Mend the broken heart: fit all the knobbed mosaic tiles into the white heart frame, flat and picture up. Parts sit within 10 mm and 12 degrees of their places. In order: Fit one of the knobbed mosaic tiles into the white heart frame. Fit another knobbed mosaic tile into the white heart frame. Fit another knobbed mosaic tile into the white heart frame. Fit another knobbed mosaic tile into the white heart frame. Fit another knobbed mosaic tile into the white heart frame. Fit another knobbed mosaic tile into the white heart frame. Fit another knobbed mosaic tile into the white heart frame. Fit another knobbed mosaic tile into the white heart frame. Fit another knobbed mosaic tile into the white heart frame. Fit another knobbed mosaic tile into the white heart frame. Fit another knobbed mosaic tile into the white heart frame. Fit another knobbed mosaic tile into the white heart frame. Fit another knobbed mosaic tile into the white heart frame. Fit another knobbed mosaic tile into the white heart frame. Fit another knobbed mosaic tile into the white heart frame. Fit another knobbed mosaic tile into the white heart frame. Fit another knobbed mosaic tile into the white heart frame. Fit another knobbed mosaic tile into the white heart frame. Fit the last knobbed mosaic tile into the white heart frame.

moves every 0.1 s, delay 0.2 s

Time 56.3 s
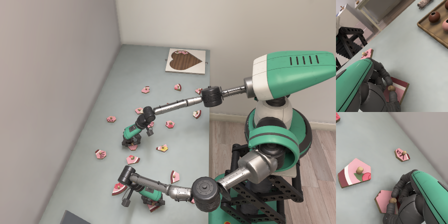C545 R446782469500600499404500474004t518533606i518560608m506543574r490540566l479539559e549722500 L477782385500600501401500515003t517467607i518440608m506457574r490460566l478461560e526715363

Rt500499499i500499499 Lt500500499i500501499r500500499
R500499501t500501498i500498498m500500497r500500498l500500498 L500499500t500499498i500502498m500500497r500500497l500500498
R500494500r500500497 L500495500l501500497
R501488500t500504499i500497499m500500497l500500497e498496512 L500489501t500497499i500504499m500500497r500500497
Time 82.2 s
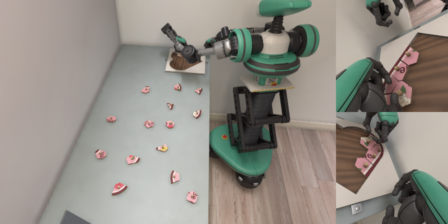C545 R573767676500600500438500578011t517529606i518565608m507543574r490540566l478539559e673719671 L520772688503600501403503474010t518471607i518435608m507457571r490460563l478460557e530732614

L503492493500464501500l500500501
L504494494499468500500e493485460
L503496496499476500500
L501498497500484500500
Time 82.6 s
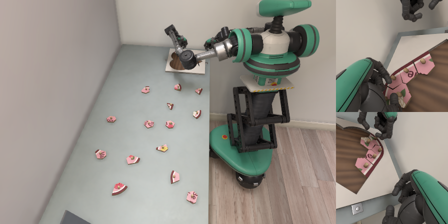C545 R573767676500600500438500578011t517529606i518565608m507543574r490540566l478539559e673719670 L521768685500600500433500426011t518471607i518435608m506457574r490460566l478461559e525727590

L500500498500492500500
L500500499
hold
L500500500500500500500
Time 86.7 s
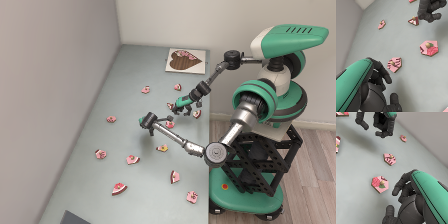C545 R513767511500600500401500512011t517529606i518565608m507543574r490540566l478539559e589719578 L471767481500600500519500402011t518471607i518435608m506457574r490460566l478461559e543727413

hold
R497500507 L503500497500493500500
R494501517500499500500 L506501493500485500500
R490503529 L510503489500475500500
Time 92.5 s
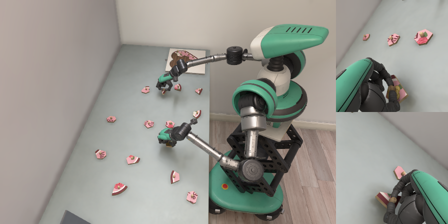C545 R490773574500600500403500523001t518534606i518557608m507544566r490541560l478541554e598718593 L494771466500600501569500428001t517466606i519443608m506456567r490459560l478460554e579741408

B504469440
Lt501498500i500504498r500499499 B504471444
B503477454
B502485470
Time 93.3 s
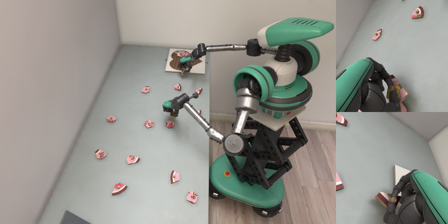C545 R523772623499600499411500546001t518534606i518557608m507544566r490541560l478541554e631718613 L501771517500600500549500413002t518466607i518444608m506456567r490458559l478460554e567741438

B519482444
Ri501496498 B520480441
B519482445
B515486456
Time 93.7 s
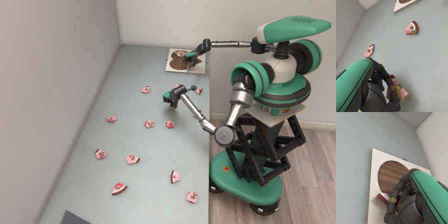C545 R537773644500600500418500557002t517534606i518557608m507544566r490542559l478541553e642718621 L502771541500600500539500408002t518466607i518444608m506456567r490458559l478460554e560741454

B509492472
hold
hold
hold
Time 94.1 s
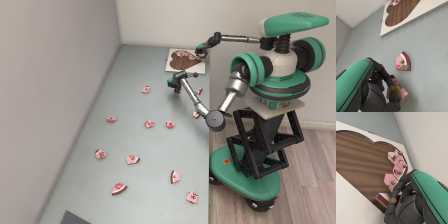C545 R557773668499600499426500567002t517534606i519557608m507544566r490542559l478541553e658718630 L508771571500600499526499403002t518466607i518444608m506456567r490458559l478460554e553741476

hold
hold
hold
hold
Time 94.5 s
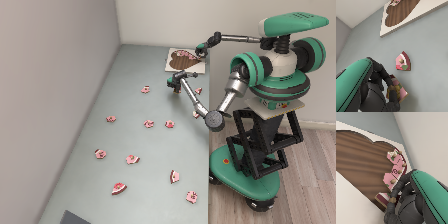C545 R556773666500600500426500567002t517534606i519557608m507544566r490542559l478541553e657718629 L508771569500600500526500403002t518466607i518444608m506456567r490458559l478460554e553741475

hold
hold
hold
R498507499499501500500
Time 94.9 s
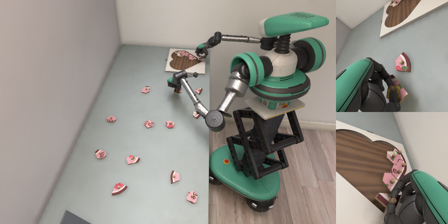C545 R556773666500600500426500567002t517534606i519557608m507544566r490542559l478541553e657718629 L508771569500600500526500403002t518466607i518444608m506456567r490458559l478460554e553741475

R495514499498501500500
R496514499
R499509499
R500504500
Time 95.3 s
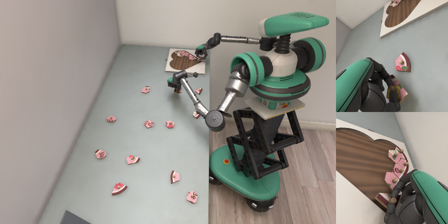C545 R555776666500600498427501568002t517534606i519557608m507544566r490542559l478541553e655720628 L508771569500600500526500403002t518466607i518444608m506456567r490458559l478460554e553741475

R500501500
hold
Rt501503499i500497499
hold
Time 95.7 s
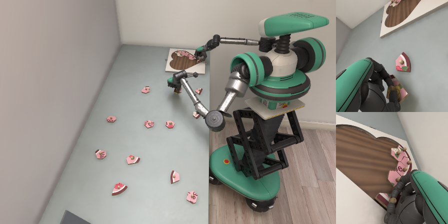C545 R555778666499600498427501568002t517534606i519557608m507544566r490542559l478541553e655721627 L508771569500600500526500403002t518466607i518444608m506456567r490458559l478460554e553741475

R500500500
R500501500500501500500
R500503500
R501504500
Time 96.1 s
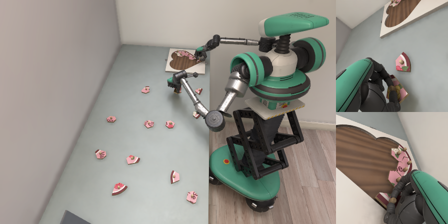C545 R555778666500600498427501568002t518534607i518557608m507544566r490542559l478541553e655721627 L508771569500600500526500403002t518466607i518444608m506456567r490458559l478460554e553741475

R501504500
R502504500
R502504499
R502504499
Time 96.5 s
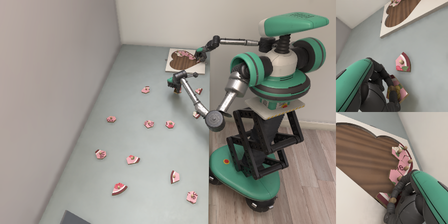C545 R555780666500600498427501569002t518534607i518557608m507544566r490542559l478541553e655722627 L508771569500600500526500403002t518466607i518444608m506456567r490458559l478460554e553741475

hold
hold
Rt500502499i500498499 L503500508500502500500
R501501500499500500500t500499500i500499500 L507500518500504500500
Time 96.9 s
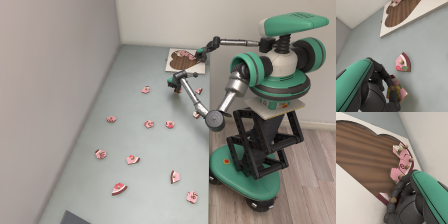C545 R555781666499600498427501568002t518534606i518557608m507544566r490542559l478541553e655722627 L508771569500600500526500403002t518466607i518444608m506456567r490458559l478460554e553741475

Ri500501500 L512499530501507500500
R500500500500500500500t500498500i500502500 L515499540501509500500
R500496500t500497500i500503500 L518499548501511501500
R501491500t500497500i499503500 L521499553502512501500
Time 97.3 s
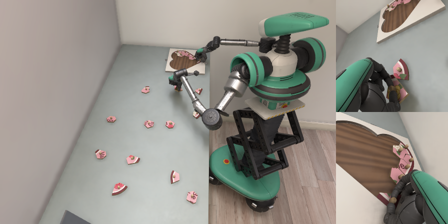C545 R555781666499600497427501568003t517533606i518558608m507544566r490542559l478541553e655722627 L512771579500600501518500402002t518466607i518444608m506456567r490458559l478460554e545739481

R503484499501499500500t500496500i499506500m500499503r500500502l500500502 L522499555502513500500
R505480497501497500500t500498500m500499505r500499505l500499504 L521499553502512500500
R509483495500494500500m500500506 L517499543502510500500
R513489492500491500500r500499504l501499503 L512499532502507500500
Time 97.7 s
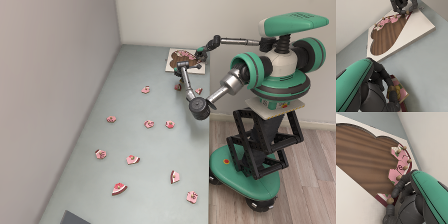C545 R556776665499600499426500568010t517529606i518563608m507544568r490542560l478540555e658720629 L521771602500600501499501400002t518466607i518444608m506456567r490458559l478460554e527727497

R516491491500490500500m499500503 L509499527502506500500e495510525
R518492489500489500500r500500502l501500502e524497511 L510499528502506499500e505539529
R529493481500481500500m500500501e538498514 L515500538502509499500e509545542
R543493473500472499500r500500501l500500501 L519500550502511500500
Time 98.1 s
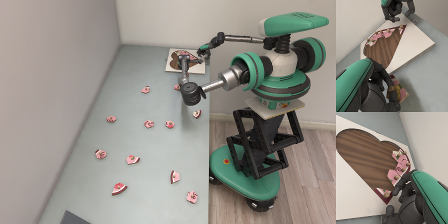C545 R562771662499600499418500557011t518529606i517565608m506544573r490541565l479539558e668720634 L526771616500600503488503401002t518466607i518444608m506456567r490458559l478460554e524729509

R552494469500468500500 L523499556502513500500
R553495468500467500500 L523498556502513500500
R548496470500469500500 L522499554502513500500
R541496473500473500500 L521500553502512500500
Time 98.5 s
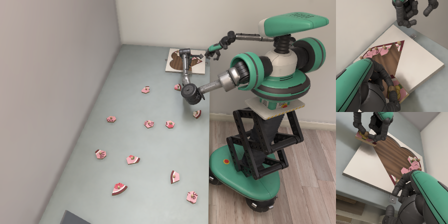C545 R581769650500600500402500520011t518529606i517565608m506544574r490541566l479539560e692721638 L534771638502600505471505404002t518466607i518444608m506456567r490458559l478460554e529741535

R531497480499480499500 L518501549502511500500
R520499487499487499500 L516502543502510500500
R510499494499493500500 L512503532502507500500
L507502520501504500500
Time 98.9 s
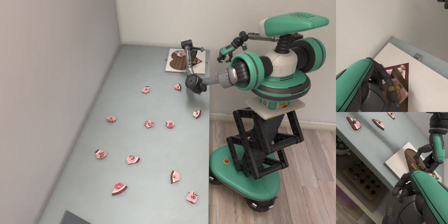C545 R597767640500600500401500485011t518529606i517565608m506544574r490541566l479539560e704721637 L543771660503600506454506411002t518466607i518444608m506456567r490458559l478460554e537741558

L502501509
hold
L500501500501500500500
hold
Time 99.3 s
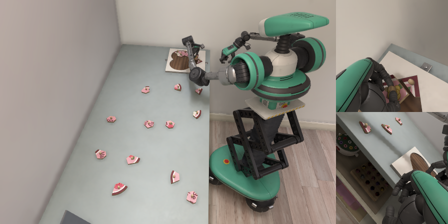C545 R598767639499600499402499481011t518529606i517565608m506544574r490541566l479539560e705722637 L546772668503600506449507414002t518466607i518444608m506456567r490458559l478460554e540739564

hold
L499506499497503502500
L498513499494506504500
L499513500495504503500
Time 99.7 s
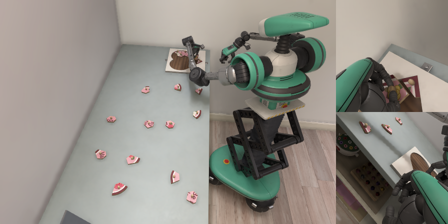C545 R598767639500600499402499481011t518529606i517565608m506544574r490541566l479539560e705722637 L546772668503600507449508414002t518466607i518444608m506456567r490458559l478460554e541739564

L500509500
L501507499500500501500t500497498
L500506499
L500505500
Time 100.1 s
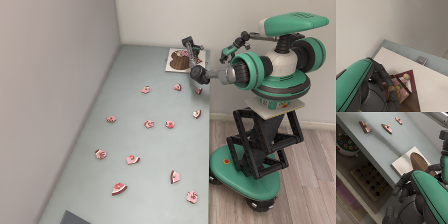C545 R598767639500600499402499481011t518529606i517565608m506544574r490541566l479539560e705722637 L546778668500600501444500417002t518466607i518444608m506456567r490458559l478460554e542738567

L502505502
L502504502
L501503501500499500500
hold
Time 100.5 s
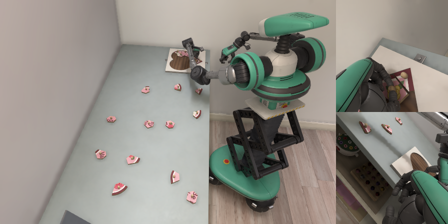C545 R598767639500600499402499481011t518529606i517565608m506544574r490541566l479539560e705722637 L546780668499600501444500417002t518466606i518444608m506456567r490458559l478460554e543739568

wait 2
Lt500499499i501503498
Lt500499500i500501500
Lt500501500i500499500
R499500498 L501499500t500502500i500499500
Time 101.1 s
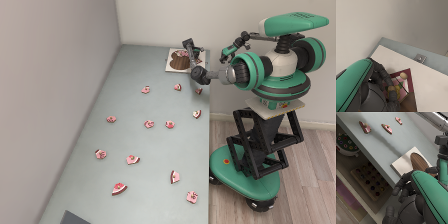C545 R598767639500600499402499481011t518529606i517565608m506544574r490541566l479539560e705722637 L546781668499600501445500417002t518466606i519443608m506456567r490458559l478460554e543739568

R494500493500501500500e495496502 L501496500t500502500i500498500
R486501485500503500500 L500490500t500503500i499497500
R476501474500505500500 L497483499t500506501i499493500m500500501r500500501l500500501
R468502465500506500500 L494480495500499500500t500503500m500501503r500500502l500501502
R461502458500507500500 L484482488500496500500m500501505r500499503l500501504
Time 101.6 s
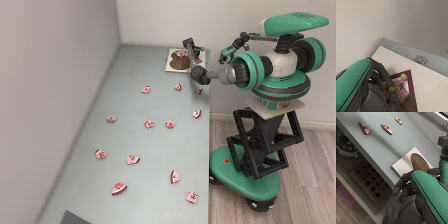C545 R595768636500600499401500483011t518529606i517565608m506544574r490541566l479539560e702721638 L547779668499600501445500417006t518469606i518441608m506456567r490458559l478460554e543739568

R457502454500509500500 L474486481500493499500t500499500m500500505r500500503l501501504
R456502453500509500500 L463491473500490499500t500499500m500500504
R456503452500509500500e448503489 L455493468500488500500r500500502
R456503452500509500500e446502484 L452495465499487500500m500500502r500500502l500500501
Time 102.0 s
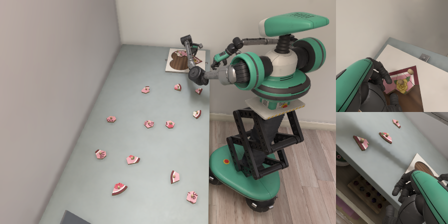C545 R577769616500600499400500496011t518529606i517565608m506544574r490541566l479539560e680724636 L538771662500600501451501413011t518472607i518435608m506456572r490458563l479461558e536738560

R457502453500509500500e447503478 L452496465499487500500
R461503458500508501500e453504475 L452497465500487500500r500501501
R467505463500507501500e460503475 L452497465500487499500
R475507472500505501500 L452497465499487499500r500501501
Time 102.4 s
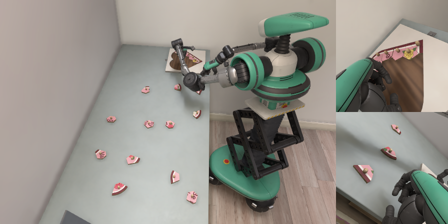C545 R557770596501600499400501509011t518529606i517565608m506544574r490541566l479539560e657725627 L517769647499600500470500405011t518471607i518435608m506457574r490458565l479461559e529737544

R483508482501504500500 L453497466499488500500
R490508490 L457497470500489500500
R495507494500501501500 L464497474500490500500
R499505498 L474498481500492500500e495491486
